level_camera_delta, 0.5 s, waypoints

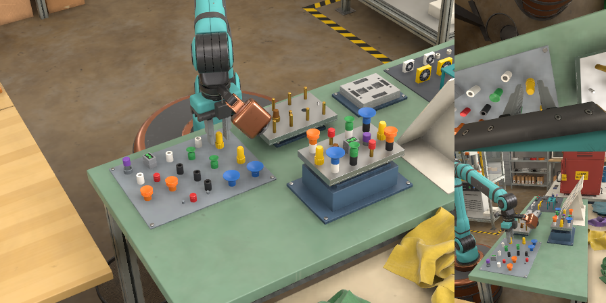R -80 1037 1443, 0 100 0, 90 0 45, 30. Camera 1068, -4 60 80, 100 6 0

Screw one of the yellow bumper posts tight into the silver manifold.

R500501501500502500478
